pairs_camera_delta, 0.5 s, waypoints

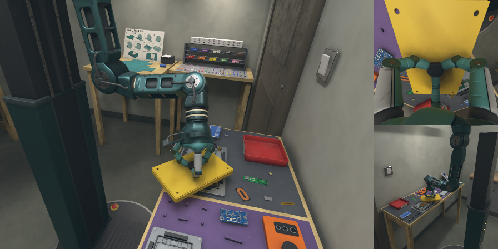R 19 132 610, -6 88 48, -11 -48 87, 27, tips 0 -22 135, 18 11 135, -20 11 135. Base. Camera 1305, 6 -88 -48

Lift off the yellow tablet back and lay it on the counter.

position x=-30 y=+31 z=-61 rotation rx=-2.1 ry=+29.3 rz=+16.1 grip=-14 thumb thumb_x=+0 thumb_y=+10 thumb_z=-6 index index_x=-16 index_y=-9 index_z=-11 middle middle_x=+16 middle_y=-9 middle_z=-11 | base forward=+0 left=+0 turn_left=+0.0
